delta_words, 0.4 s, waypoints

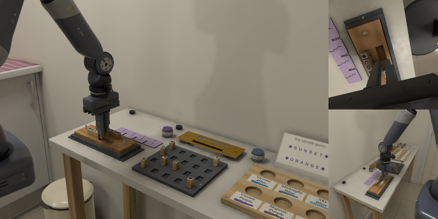R -193 432 937, 0 100 0, -61 0 -79, 13. Camera 493, 0 36 93, 100 -1 0

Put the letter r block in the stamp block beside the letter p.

R left 4 down 8 away 3 close 6
